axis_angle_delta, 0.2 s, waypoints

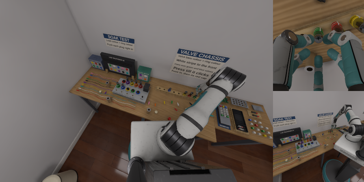R 506 -492 137, 0 0 -100, 100 -5 0, 36, tips 0 -26 147, 25 -8 147, 15 21 147, -15 21 147, -24 -8 146. Base. Camera 13 182 952, 55 -1 -84, -2 -100 0

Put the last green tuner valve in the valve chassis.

position: 0.8 -0.6 -1.8; rotation: -0.06 -0.05 -1.00 0.2; thumb: 0.0 0.0 0.0; index: 0.0 0.0 0.0; middle: -0.1 0.0 0.0; ring: 0.0 0.0 0.0; little: 0.0 0.0 0.0
